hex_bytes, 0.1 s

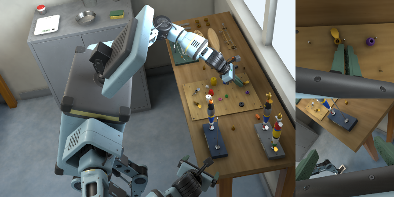R 36 1055 695, 28 60 75, 82 26 -51, 110. L 296 1237 1296, 62 78 -9, -18 2 -98, 5. Base. Camera 2126, -11 70 71, 99 15 0

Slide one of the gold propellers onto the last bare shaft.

800800800800800800000800800800800800800F69800800800
